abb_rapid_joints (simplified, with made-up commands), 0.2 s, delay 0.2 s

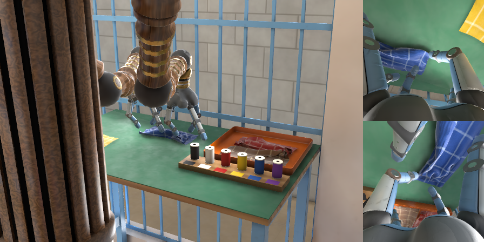R joints -45 33 29 67 -15 -94 46, 689 79 33, 2 0 -100, 89 -46 2, 45, tips 0 -32 179, 137 0 165, 0 32 179, -146 0 157. L joints -39 29 61 84 -25 -97 -50, 689 265 33, 3 0 -100, -89 46 -3, 45, tips 0 32 179, 144 0 160, 0 -32 179, -146 0 158. Torso joints 515. Base. Camera -651 -724 618, 81 49 -33, 51 -86 -2
T_ROB_R: MoveAbsJ [-44.7,32.6,28.5,66.7,-15.5,-94.3,46.1], v10, fine, tool0;
T_ROB_R: g_MoveTo 44.9;
T_ROB_R: Set_thumb [0.0,-32.4,179.2];
T_ROB_R: Set_index [136.7,0.0,165.5];
T_ROB_R: Set_middle [-0.2,32.1,179.1];
T_ROB_R: Set_ring [-146.4,0.3,157.3];
T_ROB_L: MoveAbsJ [-38.7,29.4,60.7,84.3,-24.9,-97.1,-50.2], v10, fine, tool0;
T_ROB_L: g_MoveTo 44.8;
T_ROB_L: Set_thumb [0.0,32.4,178.9];
T_ROB_L: Set_index [143.7,0.0,159.7];
T_ROB_L: Set_middle [0.1,-32.0,178.9];
T_ROB_L: Set_ring [-145.6,0.1,157.7];
Set_torso [515.0];
Set_base [0.0,0.0,0.0];

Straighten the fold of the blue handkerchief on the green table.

T_ROB_R: MoveAbsJ [-42.9,35.2,28.1,63.6,-16.0,-94.5,44.6], v80, fine, tool0;
T_ROB_R: g_MoveTo 44.7;
T_ROB_R: Set_thumb [0.0,-32.5,179.2];
T_ROB_R: Set_index [144.4,0.0,159.4];
T_ROB_R: Set_middle [-0.2,32.3,179.1];
T_ROB_R: Set_ring [-146.4,0.3,157.2];
T_ROB_L: MoveAbsJ [-36.4,31.8,59.2,81.8,-27.1,-97.4,-49.7], v50, fine, tool0;
T_ROB_L: g_MoveTo 44.6;
T_ROB_L: Set_thumb [0.0,32.7,178.8];
T_ROB_L: Set_index [146.7,0.0,156.8];
T_ROB_L: Set_middle [0.1,-31.9,178.9];
T_ROB_L: Set_ring [-145.9,0.1,157.3];
